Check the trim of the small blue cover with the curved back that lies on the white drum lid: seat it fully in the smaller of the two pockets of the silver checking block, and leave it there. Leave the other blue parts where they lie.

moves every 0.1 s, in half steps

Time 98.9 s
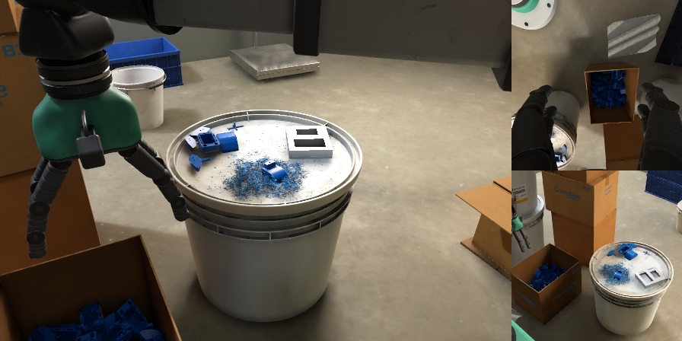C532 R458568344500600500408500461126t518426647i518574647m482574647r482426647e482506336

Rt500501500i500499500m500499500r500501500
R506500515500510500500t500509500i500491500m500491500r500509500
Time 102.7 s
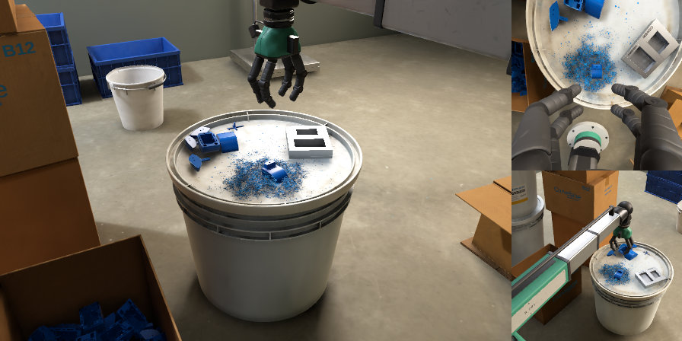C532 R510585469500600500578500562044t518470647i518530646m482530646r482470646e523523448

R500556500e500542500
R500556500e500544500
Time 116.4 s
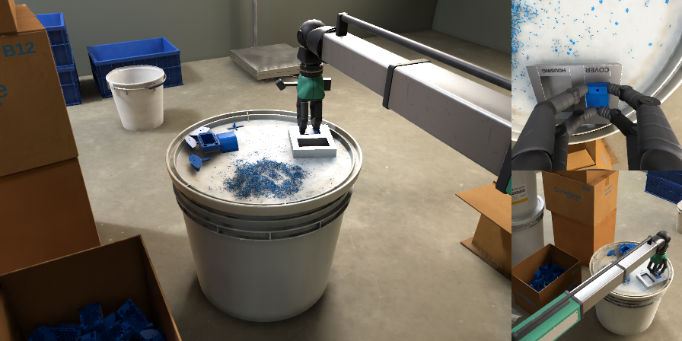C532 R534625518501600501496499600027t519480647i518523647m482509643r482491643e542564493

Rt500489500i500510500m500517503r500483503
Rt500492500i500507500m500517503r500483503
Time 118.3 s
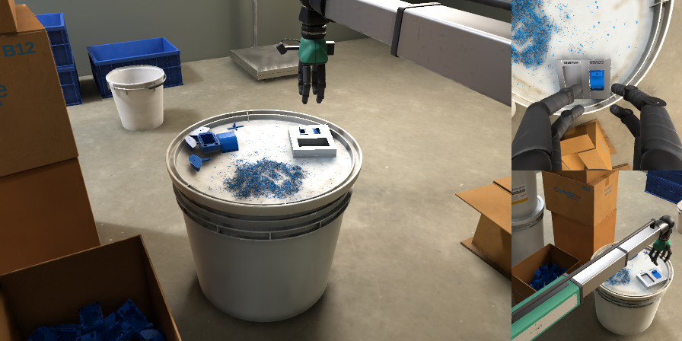C532 R534602518501600501496499600042t519471647i518529647m482528647r482472647e542540494

R500466500e500466503
hold
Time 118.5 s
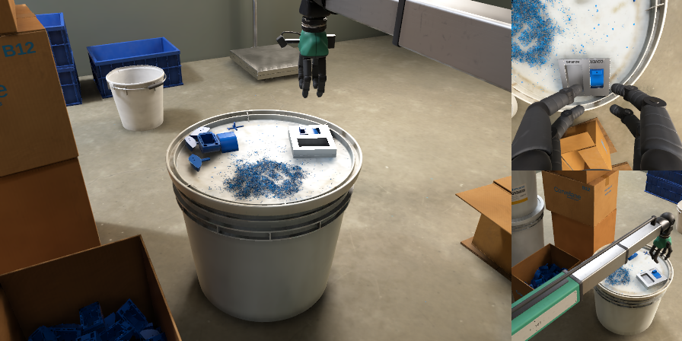C532 R534597518501600501496499600042t519471647i518529647m482528647r482472647e542536494

hold
hold
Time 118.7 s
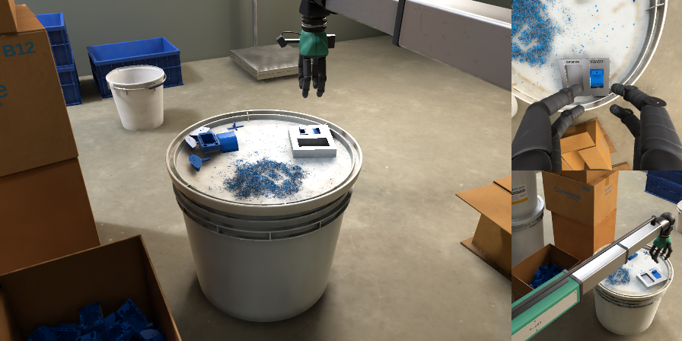C532 R534597518501600501496499600042t519471647i518529647m482528647r482472647e542536494

hold
hold
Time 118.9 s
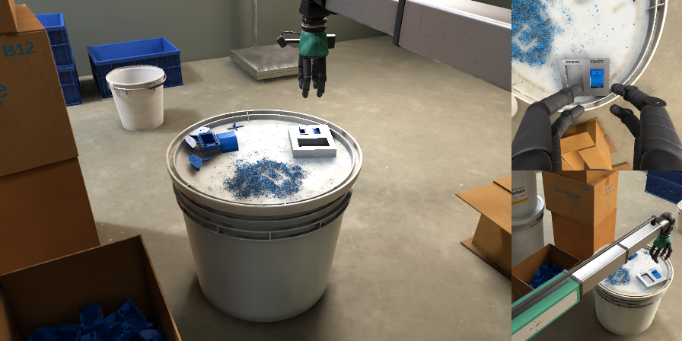C532 R534597518501600501496499600042t519471647i518529647m482528647r482472647e542536494

hold
hold
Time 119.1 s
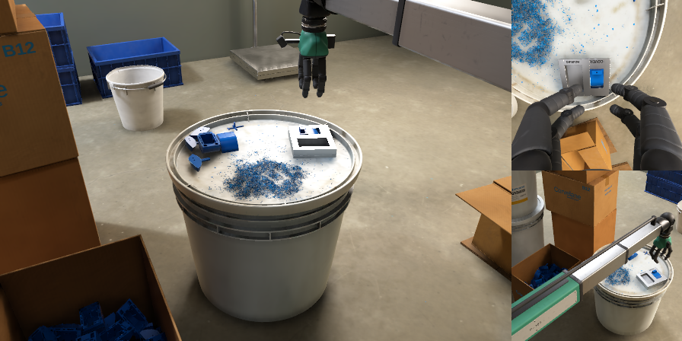C532 R534597518501600501496499600042t519471647i518529647m482528647r482472647e542536494

hold
hold
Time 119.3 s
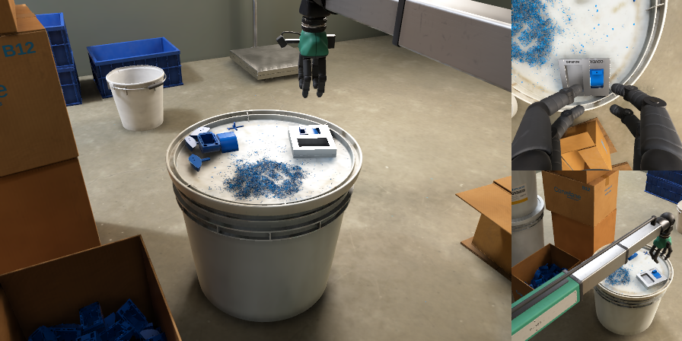C532 R534597518501600501496499600042t519471647i518529647m482528647r482472647e542536494

done
